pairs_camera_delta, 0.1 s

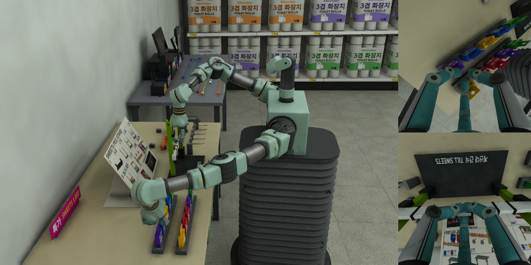R -97 42 1918, -1 91 42, -62 32 -72, 2, tips 0 -8 143, 5 0 145, -12 6 146. L -154 326 1445, 8 57 82, 7 -82 57, 15, tips 0 16 146, 13 -7 146, -13 -8 146. Base. Camera 1052, -3 -90 -44

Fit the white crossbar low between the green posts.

R: position x=+1 y=+7 z=+4 rotation rx=+0.0 ry=+0.0 rz=+0.1 grip=+26 thumb thumb_x=+0 thumb_y=+20 thumb_z=-14 index index_x=-31 index_y=-14 index_z=-29 middle middle_x=+33 middle_y=-18 middle_z=-29 | L: position x=+0 y=+0 z=+0 grip=+1 thumb thumb_x=+0 thumb_y=+0 thumb_z=+0 index index_x=+0 index_y=+0 index_z=+0 middle middle_x=+0 middle_y=+0 middle_z=+0 | base forward=+0 left=+0 turn_left=+0.0
